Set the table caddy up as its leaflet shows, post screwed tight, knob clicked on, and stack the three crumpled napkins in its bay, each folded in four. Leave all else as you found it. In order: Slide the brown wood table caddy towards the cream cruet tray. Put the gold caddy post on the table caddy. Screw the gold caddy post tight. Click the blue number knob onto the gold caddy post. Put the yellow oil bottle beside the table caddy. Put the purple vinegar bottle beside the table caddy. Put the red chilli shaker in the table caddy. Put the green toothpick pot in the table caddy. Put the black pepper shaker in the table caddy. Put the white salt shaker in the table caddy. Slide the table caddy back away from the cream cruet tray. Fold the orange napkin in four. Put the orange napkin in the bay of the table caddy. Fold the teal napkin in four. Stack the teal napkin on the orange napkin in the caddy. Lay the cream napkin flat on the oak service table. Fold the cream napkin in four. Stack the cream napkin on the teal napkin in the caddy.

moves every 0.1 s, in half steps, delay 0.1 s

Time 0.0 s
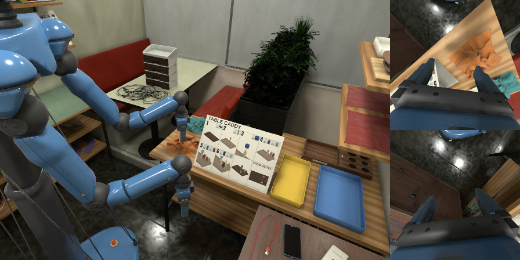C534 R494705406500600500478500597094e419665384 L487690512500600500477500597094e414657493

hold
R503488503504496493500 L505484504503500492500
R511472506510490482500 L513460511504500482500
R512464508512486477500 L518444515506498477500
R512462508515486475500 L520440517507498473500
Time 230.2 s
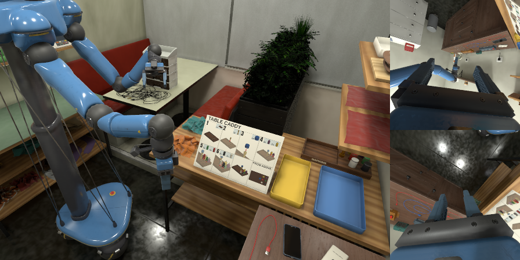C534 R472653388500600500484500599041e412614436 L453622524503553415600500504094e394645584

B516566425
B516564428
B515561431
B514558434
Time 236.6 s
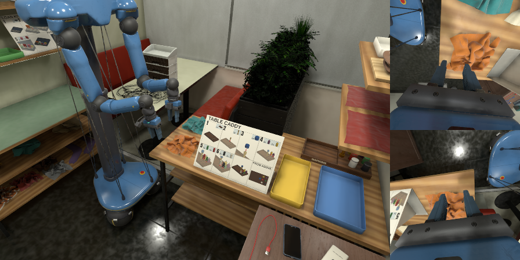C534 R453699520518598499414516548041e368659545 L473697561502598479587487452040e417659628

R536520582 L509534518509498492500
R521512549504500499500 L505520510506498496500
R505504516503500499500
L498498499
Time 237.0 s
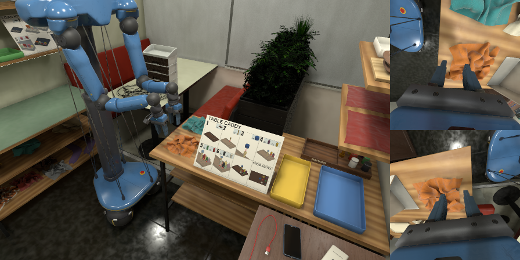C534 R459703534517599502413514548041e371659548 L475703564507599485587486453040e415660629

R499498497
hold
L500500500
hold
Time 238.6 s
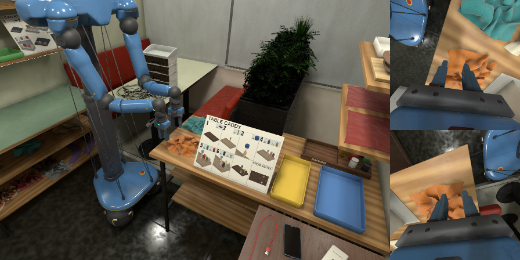C534 R461712533508600501420505560036e377657547 L478710563504600492597494477036e419658625

R500538500499516510500 L506536500507470504500
R500536500499514508500 L504540501507472504500
R500536500501508504500 L502542501506474506500
R500538500 L500548500505480504500
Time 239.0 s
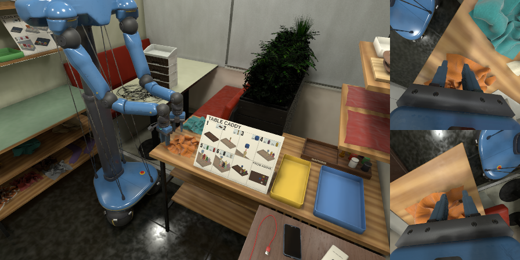C534 R461721533500600500427500569036e382655546 L479718563501600498600499499036e422656622

R498538499 L498554499
R498528499500500500500 L497544501
R500512500
L500502500
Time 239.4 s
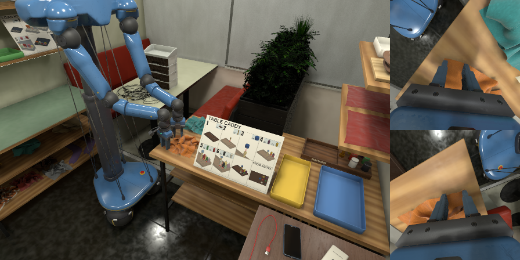C534 R461728533500600500428500569036e384654546 L479728563500600500600500505036e424655620

hold
hold
R499504502 L500502500
R500506500 L500506500
R500504500
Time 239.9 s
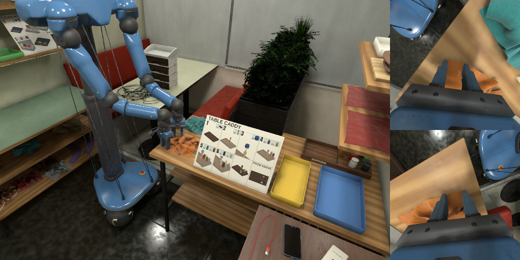C534 R461729533500600500428500569036e384654546 L479729563500600500600500505036e424655619

hold
hold
R500502500 L500502500
R500504500 L500504500
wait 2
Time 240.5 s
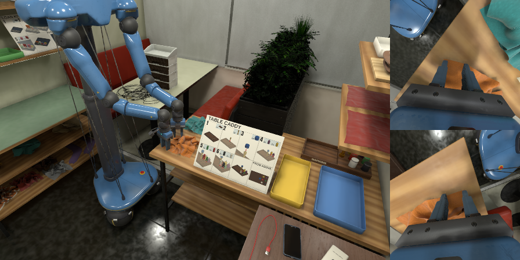C534 R461729533500600500428500569036e384654546 L479729563500600500600500505036e424655619

R500504500499500502497 L500504500500500500496
R500504500500500500490 L500502500500500500490
R500504500500500500500
hold
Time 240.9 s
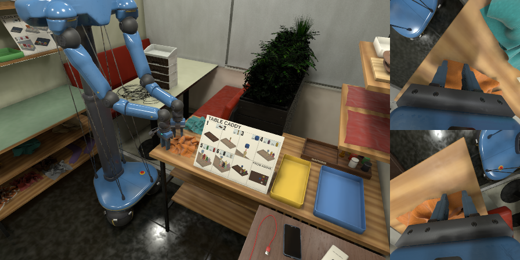C534 R461729533500600500428500569026e384654546 L479729563500600500600500505036e424655619

hold
hold
hold
R498504499500500500496 L500502500500500500496
hold
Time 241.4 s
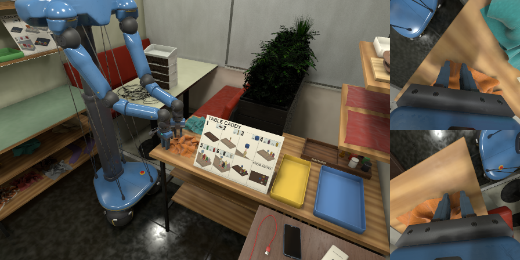C534 R461729533500600500428500569026e384654546 L479729563500600500600500505026e424655619

hold
hold
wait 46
R498504499499500502495 L500502500500500500495
hold
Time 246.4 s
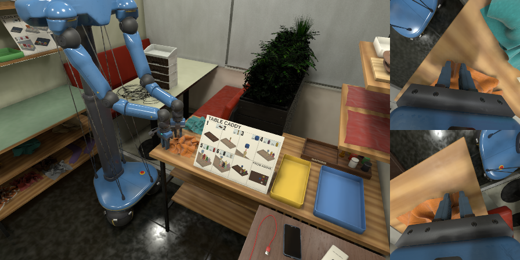C534 R461729533500600500428500569022e384654546 L479729563500600500600500505022e424655619

hold
hold
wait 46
R498504499502500501495 L500502500500500500495
hold
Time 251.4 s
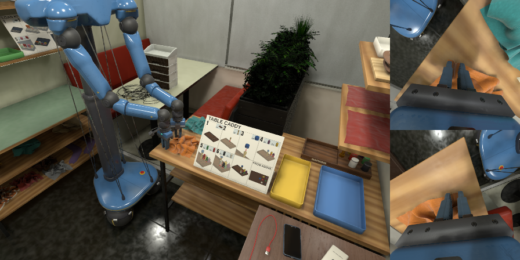C534 R461729533500600500428500569017e384654546 L479729563500600500600500505017e424655619

hold
hold
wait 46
R497504501499500502494 L500502500500500500494
R497504501499500502494 L500502500500500500494
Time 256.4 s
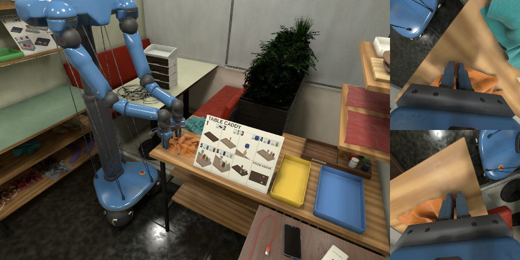C534 R461729533500600500428500569012e384654546 L479729563500600500600500505012e424655620

R500504500500500500494 L500502500500500500494
hold
R498504499500500500495
L500502500500500500495
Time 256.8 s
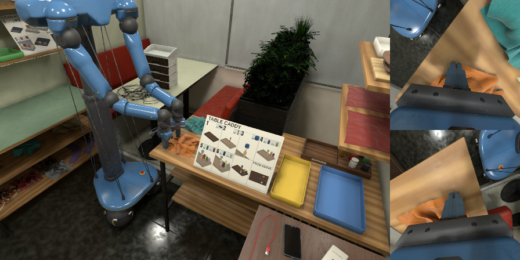C534 R461729533500600500428500569003e384654546 L479729563500600500600500505003e424655620

hold
hold
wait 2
R497472497497494497500 L499472502501510496500
R494442494492490493500 L499442504501518490500
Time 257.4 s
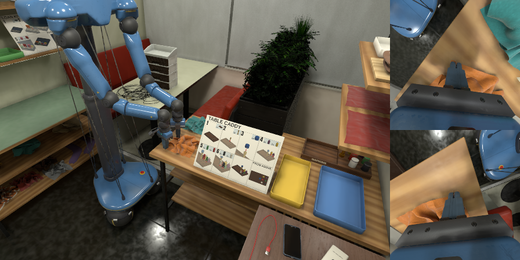C534 R461729533500600500428500569002e384654546 L479729563500600499600500505002e424655620

R491430490489490490500 L498430506499522485500
R487430487488490485500 L497430508498522482500
R489430484489490484500 L499430510496520480500
R488430479488492485500 L499430510496520480500
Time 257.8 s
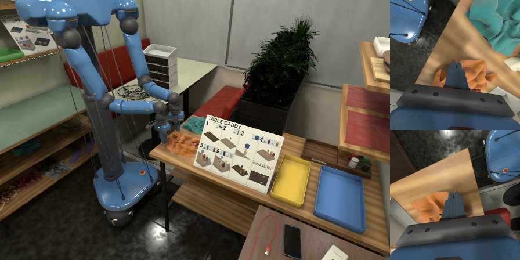C534 R460715531509599493423511563002e376657548 L479715564511599498599489490002e419658624

R486432478486492485500 L499432510496520480500
R484434478487492483500 L501432511496520480500
R483434482489492484500 L500430513494520479500
R482432483487492483500 L498430512495520477500
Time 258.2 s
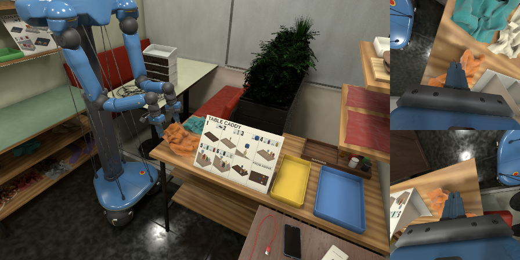C534 R457700526522596485422527556002e367660549 L479700566525596492593474476002e412660630

R483432488486492480500 L494432511493516477500
R482430490484494478500 L495430509490512473500
R482430490483496475500 L496430507488508473500
R484430490484496473500 L496430507488506473500
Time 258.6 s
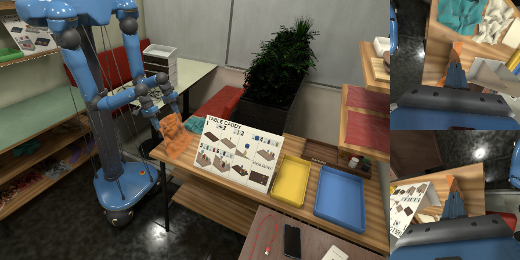C534 R453684523537590477424544548002e358662550 L478684569541590482583456467002e407662636

R484430490484496473500 L494432506487508470500
R482430492484496473500 L492430506487508470500
R482430492482496473500 L489430507486506472500
R482428492482496471500 L487430506486506472500
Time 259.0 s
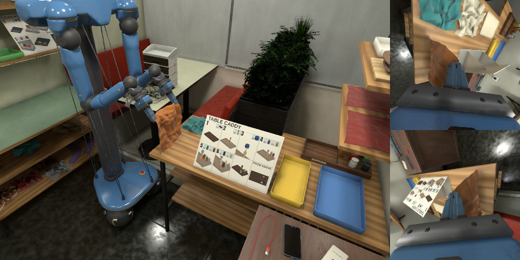C534 R448667521557575467435566538002e346663553 L476666570560575470567433468002e400663644

R480428491484496471500 L485430506487508470500
R482432492486498474500 L485434506488508473500
R489458496491498484500 L492460504492504485500
hold
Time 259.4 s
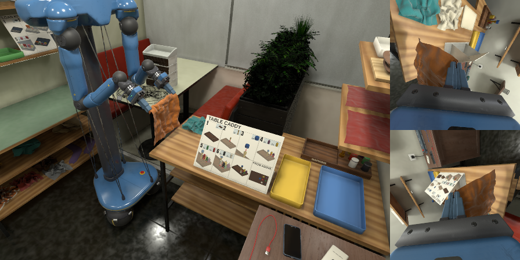C534 R445653519570560461448580529002e338663554 L473653572570560461552420471002e396663650

L503500499
L503502499500500500500
hold
hold
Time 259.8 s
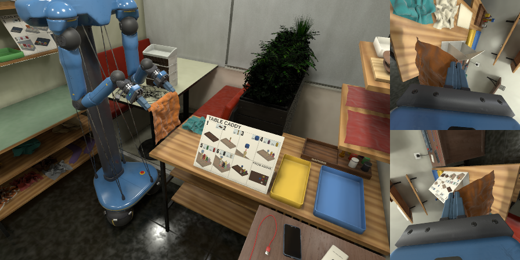C534 R444652519572558461449582528002e337663554 L473651572571558460551418472002e396663650

R497500501
R497500501 L496500501
hold
hold
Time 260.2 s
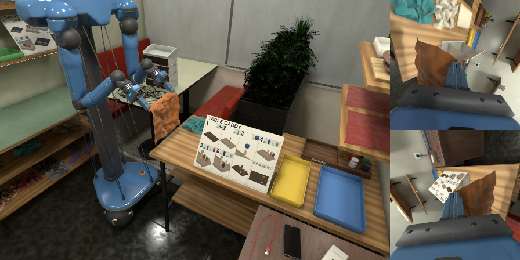C534 R444652519572558461449582528002e337663554 L473651572571558460551418472002e395663650

hold
hold
hold
hold
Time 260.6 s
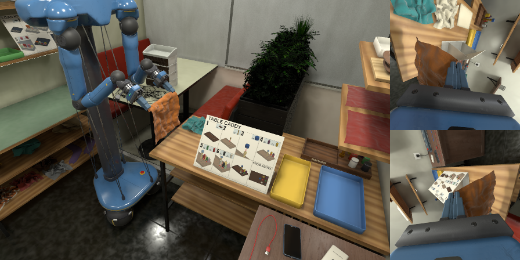C534 R444652519572558461449582528002e337663554 L473652572571558460551418472002e395663651

hold
hold
R477508505 L481508506
R456518511501500503500 L459518514501500503500
R449524512501500504500 L450524517
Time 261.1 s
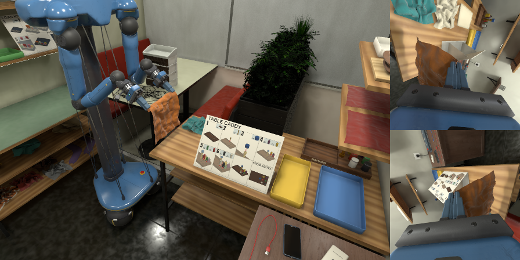C534 R441653520571558461449581528002e331662555 L470653572571558461551419472002e393662655

R449528512501500504500 L451530515503500503500
R457536509503500505500 L458538511504500508500
R466546506506500508500 L468546508505500510500
R476554502509500516500 L475554504509500516500
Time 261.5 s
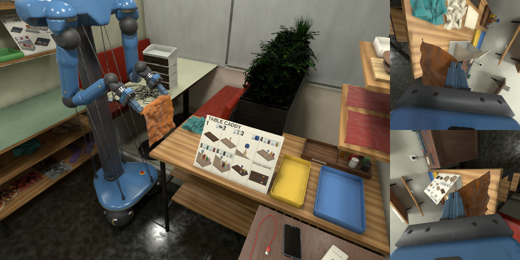C534 R431659522570561462446579529002e321660557 L461659575569561462553421471002e391661661

R480558502513500523500 L480558502513500523500
R485558501516500529500 L487558502516502529500
R491558503516500529500 L491558501516502529500
R501558498514500528500 L501556496514500526500
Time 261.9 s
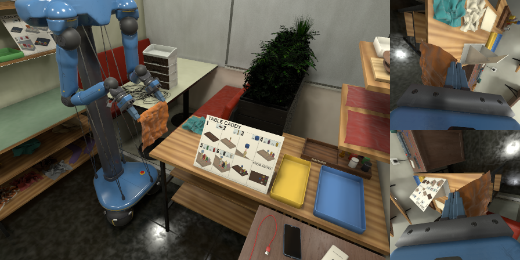C534 R427673523557576469433565537002e323660558 L456673576556577469567436463002e392662659

R513552492514500526500 L514550490514500526500
R527540484513502523500 L528540486513500523500
R537528479512500521500 L538528481512500521500
R544518477509500518500 L542516476509500516500
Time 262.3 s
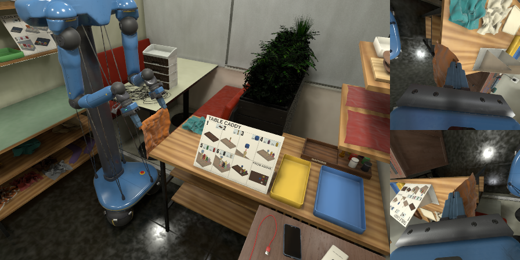C534 R429683521543587476424549542002e334662556 L459683574543587476576451457002e395663651

R546510477508500513500 L544510475506500513500
R544506475507500511500 L544508475507500511500
R542508476505500510500 L544508477507500511500
R542514476505500510500 L542514476505500510500
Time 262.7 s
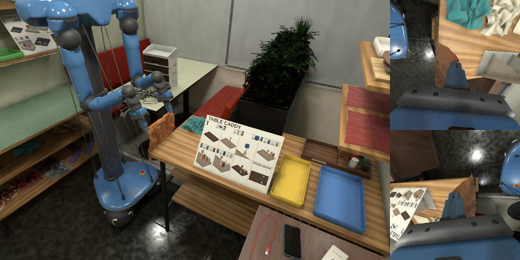C534 R439686516533593482419537545002e351663551 L469686569532593482581463455002e405662638

R542520476504500508500 L544520477504498508500
R542524476503500505500 L541524478503500505500
R539528477503500505500 L539528479503500505500
R536530481503500505500 L537530479503500505500
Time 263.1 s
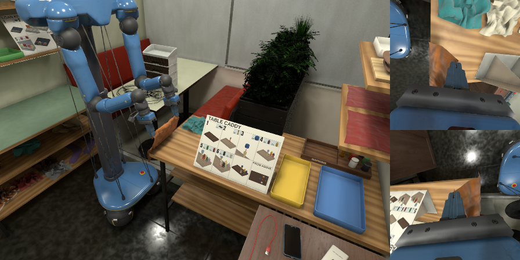C534 R449690510527595485416530546002e363661546 L478690564526595485583470454002e413660630

R536532481503500505500 L536530481503500505500
R536534481504500506500 L536532481503500505500
R536534481503500505500 L534536480503500505500
R534536482503500505500 L534538482503500503500
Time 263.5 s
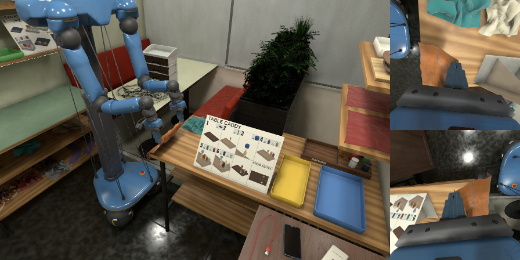C534 R458699505522597488415525547002e374657541 L488699559522597487585475453002e422656622

R531538483 L532538481503500503500
R529540482501500503500 L529540482501500504500
R526538486503500503500 L526538486501500504500
R515522492 L515522492
